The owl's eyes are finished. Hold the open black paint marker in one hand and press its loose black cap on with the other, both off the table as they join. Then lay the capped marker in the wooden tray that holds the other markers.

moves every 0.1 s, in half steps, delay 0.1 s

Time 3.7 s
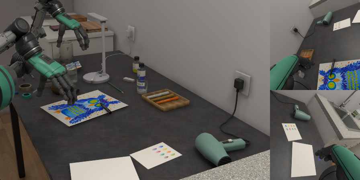C523 R441609498500600500595500470096t515488623i521606624m504606625r487607622l472604602e383583430 L433601613499600501405499530096t515512623i521394624m504394625r487393622l472396602e374625636

hold
Lm500502500
Li498500500m500519499r500511501l500502501
Li496500500m500544485r500542494l502524507
Li495500500m502556462r502564467l506554496
Lm502543456r503553448l507562468
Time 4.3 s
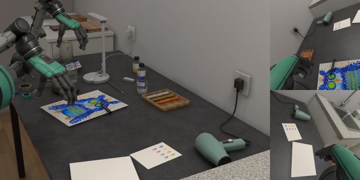C523 R441609498500600500595500470096t515488623i521606624m504606625r487607622l472604602e383583430 L433601613499600501405499530081t515512623i518394624m504437611r488435615l474421609e374625636

Li498500500m502519467r502525453l504539454
Ll501513464
Lm500501493r500500492l501500485
Lm500500496r500500497l501500497
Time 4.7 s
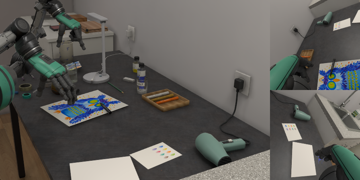C523 R441609498500600500595500470096t515488623i521606624m504606625r487607622l472604602e383583430 L433601613499600501405499530072t515512623i516395624m506456578r490460569l478461564e374625636

Rm500498500 Ll501500498
Ri498500500m500481499r500489501l500498501
Ri496500500m500456485r500458494l502476507 Ll500500498
Ri495500500m502444462r502436467l506446496 Ll500500498
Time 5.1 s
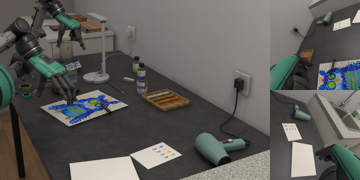C523 R441609498500600500595500470093t515488623i519606624m504586623r487592623l472599605e383583430 L433601613499600501405499530072t515512623i516395624m506456575r490460566l479461562e374625636

Rm502457456r503447447l507438468
Ri498500500m502481467r502475452l504461454
Rl501487464
Rm500499493l501500483
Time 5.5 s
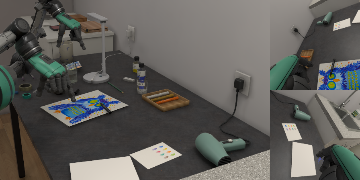C523 R441609498500600500595500470072t515488623i516604624m506544580r490540570l478538570e383583430 L433601613499600501405499530072t515512623i516395624m506456575r490460566l478461560e374625636

Rm500500496l501500495
Rr500500499l501500496 L505506497500496500500t500494501i499505501
Rl500500498 L511518494500492500500t500489501i499511501
L521536488500484500500t500488501i500511501
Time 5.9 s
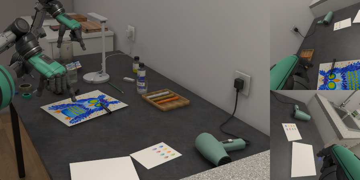C523 R441609498500600500595500470072t515488623i516605624m506544575r490540567l479539560e383583430 L434602613499600501404499529067t515509624i515398625m506456575r490460566l478461560e374625636

L530552484500476500500t500489499i500512496
L542570478500466500500t500490494i500513488
L553584475500460498500t500488487i501514483
L557592472498456498500t500489484i501511487e477514501
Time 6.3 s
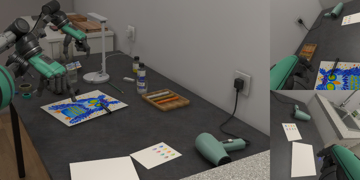C523 R441609498500600500595500470072t515488623i516605624m506544575r490540566l478539560e384583430 L442616608499600501400499506039t515492619i515419614m506456575r490460566l478461560e367628637

L557596472498456498500t501490487i502510493
L558596470498454498500t501489493i501509498e508506500
L560596470500454498500t500496498i500501499m500500499l500500499e527506500
L560594470500456498500t501491498i501506498m500500497r500499498l501500498e544504497
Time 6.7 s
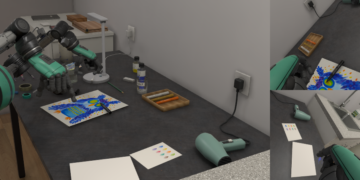C523 R441609498500600500595500470072t515488623i516605624m506544575r490540566l478539560e383583430 L454636603500600500403500475022t516479607i517429607m506456575r490460566l478461560e368630637

L560592470500460500500t500498500i500502500m500501500r500499500l501500500e550498497
L555582471500470500500m500500501e548494496
R498498500 L551570474500482498500t500500501i500500501r500500501e546496496
L539552480500492498500t500498499i500504499m500500499r500500499l500500499
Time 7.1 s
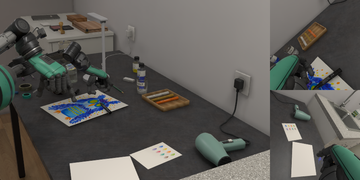C523 R441609498500600500595500470072t515488623i516605624m506544575r490540566l478539560e384583430 L464652598499600500410499456018t517477606i517431607m506457574r490459566l479461560e376629636

L528534486t501491497i502509496m500500497r500500497l500500498
L514520491t500499500i500501500m501500500r500501500l500500499
Li499497502m500500501r500500501l500500501
hold
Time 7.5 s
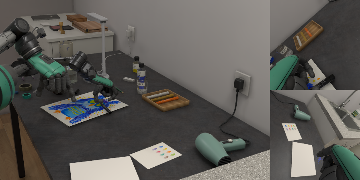C523 R441609498500600500595500470072t515488623i516605624m506544575r490540566l478539560e383583430 L469658595500600500411500454011t517472605i518435606m506457573r490460565l479461559e381628635

hold
Li500499500
hold
L501508506
L501520513
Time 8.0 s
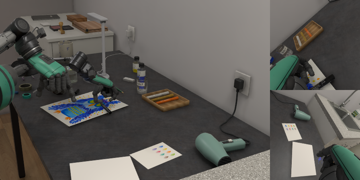C523 R441609498500600500595500470072t515488623i516605624m506544575r490540566l478539560e383583430 L469659595500600500411500454016t517475606i517431608m506457574r490460566l479461560e381629635

L500530518
L500530518500502500500
L499522512
L499512506
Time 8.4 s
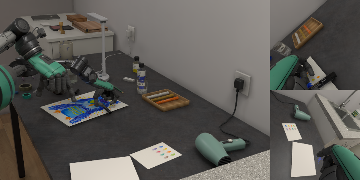C523 R441609498500600500595500470072t515488623i516605624m506544575r490540566l478539560e383583430 L469664598500600500411500455016t517475606i517431608m506457574r490460566l479461560e378629635

hold
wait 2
L498500500
L497504497
L497510495
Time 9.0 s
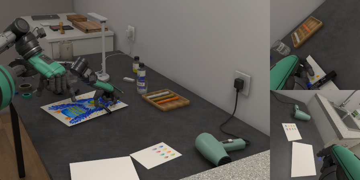C523 R441609498500600500595500470072t515488623i516605624m506544575r490540566l478539560e383583430 L469665599500600500411500455016t517475606i517431608m506457574r490460566l479461560e377630636

L497512495
L497510497
L497508497
L498508500
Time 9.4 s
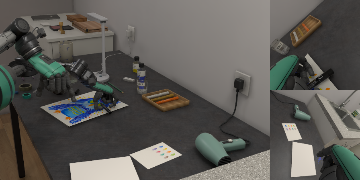C523 R441609498500600500595500470072t515488623i516605624m506544575r490540566l478539560e383583430 L468667598500600500411500455016t517475606i517431608m506457574r490460566l479461560e377630636

L500508500
L500508500
L500510500
L500498500
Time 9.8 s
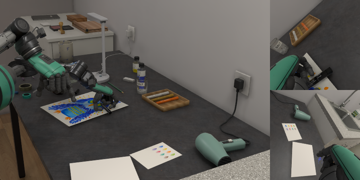C523 R441609498500600500595500470072t515488623i516605624m506544575r490540566l478539560e383583430 L468668598500600500411500455016t516475606i517431607m506457574r490460566l479461560e376630636

Lt501500500
hold
hold
hold
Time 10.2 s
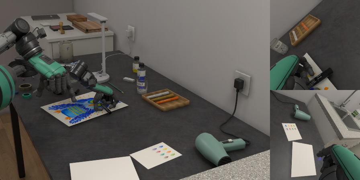C523 R441609498500600500595500470072t515488623i516605624m506544575r490540566l478539560e383583430 L468668598500600500411500455016t517475606i517431608m506457574r490460566l479461560e377630636

hold
hold
Rt500505501i499496501 Lt500495500i500505500
Rt500510501i499490501
Rt500511501i500489501 Li501505500
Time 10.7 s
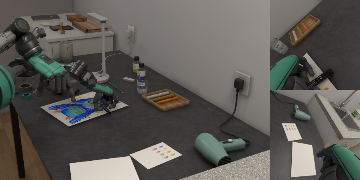C523 R441609498500600500595500470068t515490624i515603625m506544575r490540566l478539560e383583430 L468668598500600500411500455013t517473606i517433608m506457574r490460566l479461560e377630636

Rt500511500i500487497 Lt500498500i501505500
Rt500511495i500487490 Li501505500
Rt500512487i501486483 Lt500499500i500505500
Rt500512483i501489485 Lt500497500i500505500
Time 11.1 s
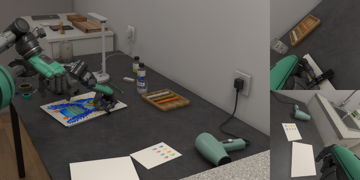C523 R441609498500600500595500470044t515506622i515584619m506544575r490540566l478539560e383583430 L468668598500600500411500455007t517470606i518439608m506457574r490460566l479461560e377630636

Rt500509487i501490492 Lt500496500i500505500
Rt501511493i501490498 Lt500496500i501505500
Rt501511497i500495500 Lt500499499i500502499
Rt501506499i500498500 Lt501495497i501506496m500500498r500500498l500500498
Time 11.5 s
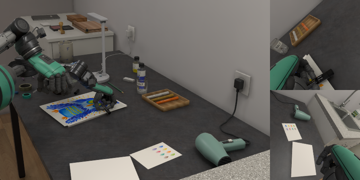C523 R441609498500600500595500470024t516519607i517571608m506544575r490540566l478539560e383583430 L468668598500600500411500455003t517467607i518442609m506457574r490460566l479461560e377630636

Rt500500499i501497499m500500499r500501499l501500499 Lt501491495i502509494m500500497r500500497l501500497
Rt500496500i500498500r500501500l501500500 Lt501490495i502510494m500500497
Rt501500500 Lt501491496i502510495m500500497r500500497l501499497
Rt500501500 Lm500500497r500500497
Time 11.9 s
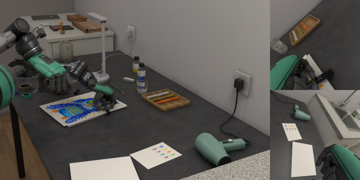C523 R441609498500600500595500470020t517521606i517568607m506544574r490540566l479539559e383583430 L468668598500600500411500455001t517466605i519443607m506457571r490460563l479461557e377630636

Rt500504499i501496499m500500499r500500499l500500499 Lm500500497l501500498
Rt500501500i500500499m500500501r500499500l500501500 Lt501491496m500500497r500500497l500500498
Rt500502500i500498500m500500501
Ri499502501 Lm500500497r500499497l500500498
hold
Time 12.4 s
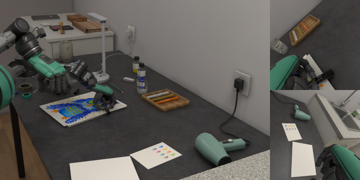C523 R441609498500600500595500470016t517525606i517567608m506544574r490540566l479540560e383583430 L468668598500600500411500455001t517466606i519443608m506457566r490460559l479460554e377630636

Ri500501500r500501500l500499500 Lm500500497r500499498l500499498
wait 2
Lm500499499r500499499l500499499
L498490500
L498476500e504506501
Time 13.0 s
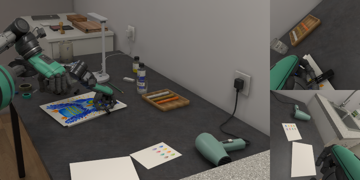C523 R441609498500600500595500470016t517525606i517568608m506544574r490540566l478539560e383583430 L468668598500600500411500455001t517466606i519443608m506456563r490458557l478459551e377630636

L499466487m500499500r499499499e513504497
L496464462
L495468431500502500500
L492484406500506500500
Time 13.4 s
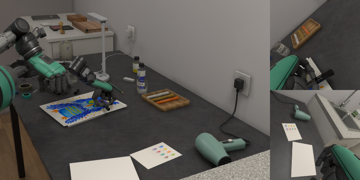C523 R441609498500600500595500470016t517525606i517568608m506544574r490540566l478539560e384583430 L468662593500600500411500455002t517466606i519443608m506455563r490457556l478458551e379630635

L491496392500508500500
L490502387500506500500
L490500385500506500500
L490500385500506500500
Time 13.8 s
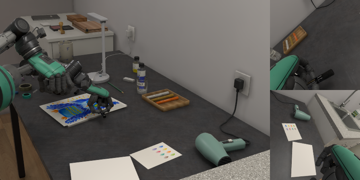C523 R441609498500600500595500470016t517525606i517568608m506544574r490540566l478539560e384583430 L466661572500600500409500459002t517466606i519443608m506455563r490457556l478458551e392626631

L491500390500506500500
L491502400498506500500
L492502414498506500500
L492506433
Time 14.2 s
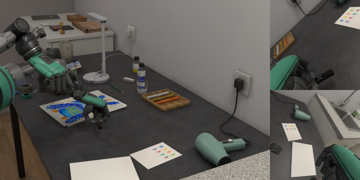C523 R441609498500600500595500470016t517525606i517568608m506544574r490540566l478539560e384583430 L464661550500600500407501463002t517466606i519443608m506455563r490457556l478458551e409619621

L494514452500504502500
L498530471
L499538485
L499536494e502498498
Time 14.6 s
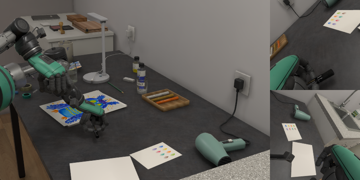C523 R441609498500600500595500470016t517525606i517568608m506544574r490540566l478539560e384583430 L464666541499600500406500465002t517466606i519443608m506455563r490457556l478458551e416616615

L500526498e500496500
L500512500e500498498
hold
hold
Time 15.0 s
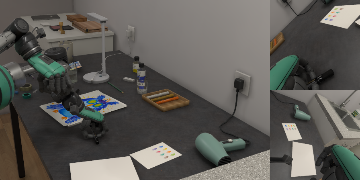C523 R441609498500600500595500470016t517525606i517568608m506544574r490540566l478539560e384583430 L463670541499600500406500465002t517466606i519443608m506455563r490457556l478458551e417616614

hold
L498498502
hold
hold
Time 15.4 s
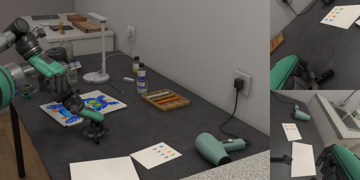C523 R441609498500600500595500470016t517525606i517568608m506544574r490540566l478539560e383583430 L464670541500600500406500465002t517466606i519443608m506455563r490457556l478458551e417617614

hold
R498498500
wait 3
Lt501495498i501506497
Lt500499500i500501500
Lt500501500i500499500
Lt500502500i500499499
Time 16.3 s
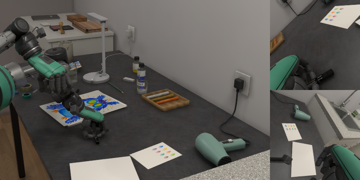C523 R441609498500600500595500470016t517525606i517568608m506544574r490540566l478539560e383583430 L464670541500600500406500465002t518466606i519443609m506455563r490457556l478458551e417617614

Lt500503500i500498499
Lt500503500i500498499
Lt500508500i499490500m500501504r500502502l500501501
Lt499507501m500502507r500502506l501502505
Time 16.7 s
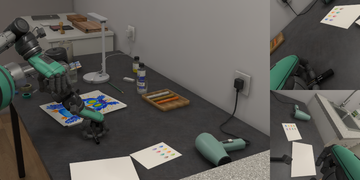C523 R441609498500600500595500470016t517525606i517568608m506544574r490540566l478539560e383583430 L464670541500600500406500465007t518469606i519440608m506455563r490457556l478458551e417617614

Lt500504500i499493500m500502507r500500505l500501504
Li499498500m500500506r500500503l500501503
Lm500500505r500500502l500500502
Lr500500502
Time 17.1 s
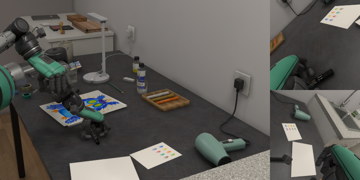C523 R441609498500600500595500470016t517525606i517568608m506544574r490540566l478539560e383583430 L464670541500600500406500465016t517475607i518431608m506457571r490459561l478460555e417617614

L500492500m500500502r500499503l501500502
L500478500r500500502
R503502505 L497458505r500500502l500500502
R513508513500496500500 L493440515500504500500l500500502
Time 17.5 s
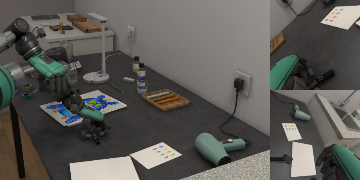C523 R441609498500600500595500470016t517525606i517568608m506544574r490540566l478539560e383583430 L464669541500600500406500465016t518475606i517431608m506457574r490458564l478460557e416616614

R529518527500494500500 L485442540500512500500r500501501
R544528540500490500500 L475464576500522500500r500501501
R559536556500486500500 L467490605502528502500l501501501
R571544567500484500500 L464502617502530502500
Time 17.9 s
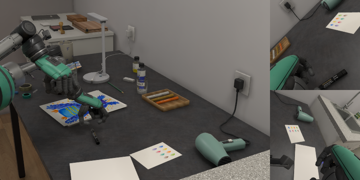C523 R446612503500600500597500474016t517525606i517568608m506544574r490540566l478539560e387584434 L461659548500600500404500472016t518475606i517431608m506457574r490459565l478460559e408617622

R578548572500482498500 L462506617502532502500
R582554573500482498500 L462506617502532502500e347576542
R580556575500478498500 L462506619501532504500
R574564574500476498500 L462506619501532504500
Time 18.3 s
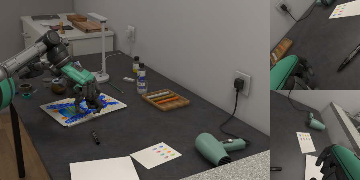C523 R462622517499600500599501486016t517525606i517568608m506544574r490540566l478539560e395590448 L454659572499600500400499494016t518475606i517431608m506457574r490460566l479461560e379633635

R558576570500472498500 L462508619502532502500
R540590562501468496500 L462508617502532502500
R514602548503464497500 L460506616502534502500e423540477
R484608533502462498500 L460506616503534505500e443526481
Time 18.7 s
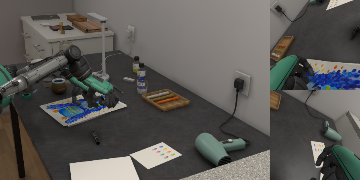C523 R474637531499600499600501505016t517525606i517568608m506544574r490540566l478539560e400600461 L446661595497600501401497516016t518475606i517431608m506457574r490460566l479461560e354645634

R462602522502468500500 L460506616503534503500e456516484
R453588518500478500500 L463506615502532502500
R457564517e506530481 L463504615502532502500
R466544515500496500500e506534489 L463506615501532504500
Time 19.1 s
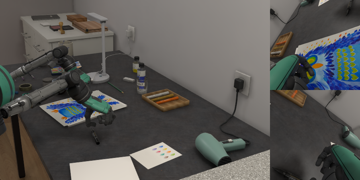C523 R467659537500600500596500528016t517525606i517568608m506544574r490540566l478539560e403610455 L437662621496600502409495540016t518475606i517431608m506457574r490460566l479461560e344650630

R477526509 L464506607502528502500
L469506594502522502500
L476504574504514501500
L482504553
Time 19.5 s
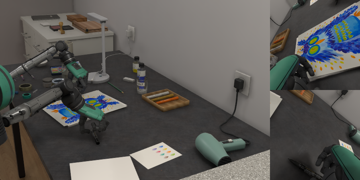C523 R463664539500600500596500528016t517525606i517568608m506544574r490540566l478539560e404613454 L430663642495600503417494556016t518475606i517431608m506457574r490460566l479461560e346649630

L489502532
hold
hold
R500500500 L500500500
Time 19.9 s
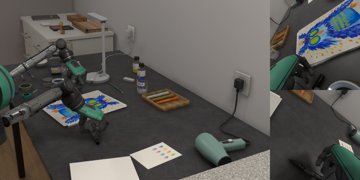C523 R463664539500600500596500528016t517525606i517568608m506544574r490540566l478539560e404613454 L428664648495600504418494557016t518475606i517431608m506457574r490460566l479461560e346649631

L500500500
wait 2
R500500500 L500500498
R502504498500498500500 L501504496500496500500
R502508498500496500500 L501508494500494500500
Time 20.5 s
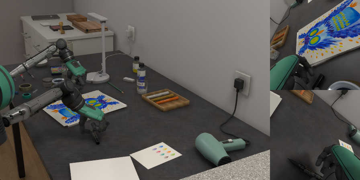C523 R463664539500600500596500528016t517525606i517568608m506544574r490540566l478539560e404613454 L428664648495600504418493557016t518475606i517431608m506457574r490460566l479461560e346649631

R505510497500494500500 L501510494500494500500
R504510499500494500500 L501510494500494500500
R502510498 L501512496
R500512500 L500512498
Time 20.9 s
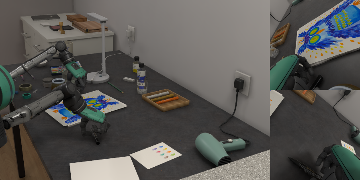C523 R464666538500600500595500532016t517525606i517568608m506544574r490540566l478539560e404615454 L429666647494600504415493553016t518475606i517431608m506457574r490460566l479461560e345650630

R498512500 L500510500
R500512500 L500510502
R500510500 L498512500
R500510500e502520498 L498512500
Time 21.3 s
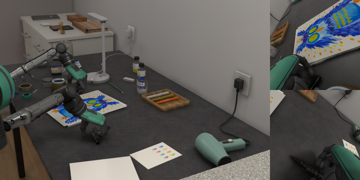C523 R464669539500600500595500532016t517525606i517568608m506544574r490540566l478539560e404616453 L429669647494600504415493553016t518475606i517431608m506457574r490460566l479461560e344651629

R498510500e503524497 L500510500
R500510498e503522497 L500508500
R500496500e500492502 L500498500
hold
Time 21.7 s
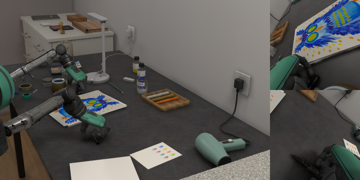C523 R464670538500600500595500532016t517525606i517568607m506544574r490540566l478539560e405619453 L429670647495600504415493553016t518475606i517432607m506457574r490460566l479461560e343652629

hold
hold
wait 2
R500500500
R500504498500500498500 L500498502
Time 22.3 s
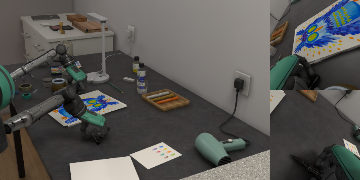C523 R464669539500600500595500532016t517525606i517568608m506544574r490540566l478539560e404618453 L429670647494600504415493553016t518475606i517432608m506457574r490460566l479461560e343651629

R500508498
R500508498
R500498500
hold
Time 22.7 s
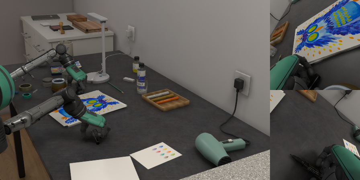C523 R464670538501600500595499532016t517525606i517568607m506544574r490540566l478539560e404618453 L429670647494600504415493553016t518475606i517431608m506457574r490460566l479461560e344651629

hold
hold
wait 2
Rt500503500i500497500 Lt500496500i500504500
Rt500505500i500495500 Lt500495500i501505500
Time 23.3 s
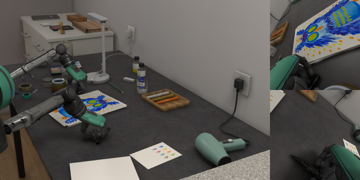C523 R464670538500600500595500532016t517525606i517568608m506544574r490540566l478539560e404618453 L429670647494600504415493553016t518475606i517432608m506457574r490460566l479461560e344651629

R500498498t501504500 Li501505500
Rt501503500i501495500 Lt500497500i501505500
Ri501495500 Li500505500
Rt500502500i501495500 Lt500498500i500505500
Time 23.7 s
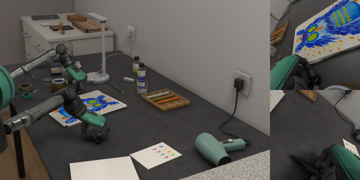C523 R465670538500600500595500532009t518530606i518563608m506544574r490540566l478539560e404618453 L429670647494600504415493553007t518470607i518438608m506457574r490460566l479461560e344651629

Rt500502500i500495500 Lt500498500i500505500
Rt500503500i500495500 Lt500501499i500501499
Rt500503500i500495500 Lt500494497i501506496m500500499r500500499l500499498
Rt500499500i500499500 Lt501488494i502511493m500500497r500500497l501500497
